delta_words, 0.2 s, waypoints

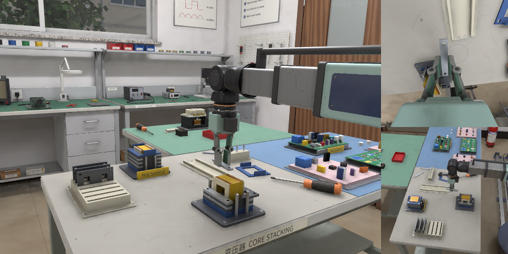R 94 255 840, 0 100 0, 93 0 38, 15. Base. Camera 343, 0 19 98, 100 -2 0

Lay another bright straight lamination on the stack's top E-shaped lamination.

R right 37 near 63 ccw 7 close 6
